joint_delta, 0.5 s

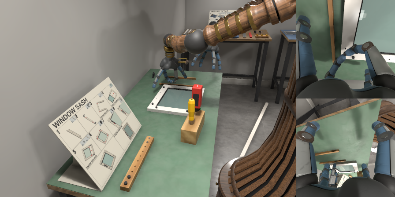R joints 103 82 -121 118 84 -55 -101, 418 -483 79, 12 32 -94, -42 87 25, 195, tips 0 -109 179, 110 0 179, 0 110 179, -110 0 179. L joints -8 64 -85 61 64 -82 24, 652 -231 49, 0 0 -100, -70 72 0, 7, tips 0 13 162, 130 0 170, 0 -14 162, -130 0 169. Torso joints 467. Base. Camera 442 1147 653, 23 -86 -46, -97 -23 -6

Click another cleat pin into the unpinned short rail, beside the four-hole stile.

R500500500500500500500500i500500500m500500500r500500500 L477495505454506503479493t500498499i500500500m500503498r499500499
